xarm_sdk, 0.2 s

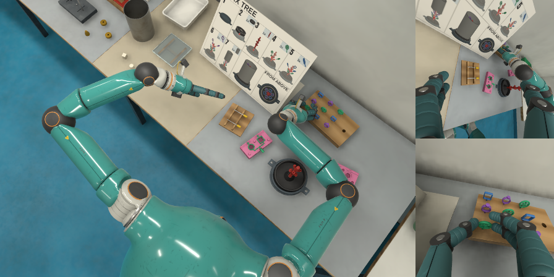R 711 -121 54, 76 -30 -58, -19 -95 25, 19, tips 0 -19 145, 12 15 146, -12 19 146. L 519 210 200, 39 -68 -62, -14 -71 69, 126, tips 0 73 146, 12 -71 147, -12 -72 147. Base. Camera 67 -38 1236, 28 16 -95, 46 -89 -1
right.set_servo_cartesian([710.9, -121.0, 53.9, 156.9, -51.2, 6.9])
right.set_gripper_position(128)
right.move_thumb(0.0, -19.0, 145.2)
right.move_index(11.5, 15.3, 145.9)
right.move_middle(-11.5, 18.8, 146.4)
left.set_servo_cartesian([519.4, 210.3, 199.6, 132.2, -22.1, 11.2])
left.set_gripper_position(850)
left.move_thumb(0.0, 73.3, 145.8)
left.move_index(11.5, -71.5, 147.1)
left.move_middle(-11.5, -72.2, 147.1)
base.move(0.0, 0.0, 0.0)

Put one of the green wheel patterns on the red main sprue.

right.set_servo_cartesian([710.9, -121.0, 54.9, 156.9, -51.2, 6.9])
right.set_gripper_position(22)
right.move_thumb(0.0, -16.4, 145.2)
right.move_index(11.5, 14.0, 146.2)
right.move_middle(-11.5, 15.4, 145.9)
left.set_servo_cartesian([519.4, 210.3, 199.6, 132.3, -22.3, 11.1])
left.move_thumb(0.0, 73.4, 145.8)
left.move_index(11.5, -71.0, 147.3)
left.move_middle(-11.5, -72.4, 147.2)
